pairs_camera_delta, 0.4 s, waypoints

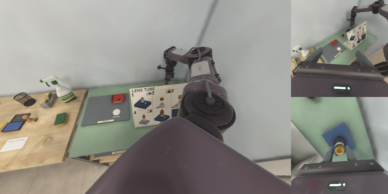R 192 -128 885, 0 63 77, 27 -74 61, 39. L -402 2 186, 43 -18 89, 82 49 -30, 110. Base. Head -50 51. Camera 710, 0 -63 -77

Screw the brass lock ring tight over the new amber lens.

R: position x=+0 y=+0 z=+0 rotation rx=-0.1 ry=+0.0 rz=+0.0 grip=-39 | L: position x=+0 y=+0 z=+0 rotation rx=+0.1 ry=+0.0 rz=+0.0 | base forward=+0 left=+0 turn_left=+0.0
